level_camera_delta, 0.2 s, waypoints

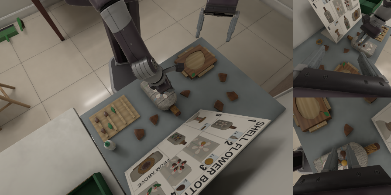R 86 593 304, 45 88 16, 36 -1 -93, 26. L 231 430 422, -18 60 -78, -92 16 35, 94. Base. Camera 675, -2 92 39, 100 2 0

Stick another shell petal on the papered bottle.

R470490490500513499500 L499500500500500500500 B500500500
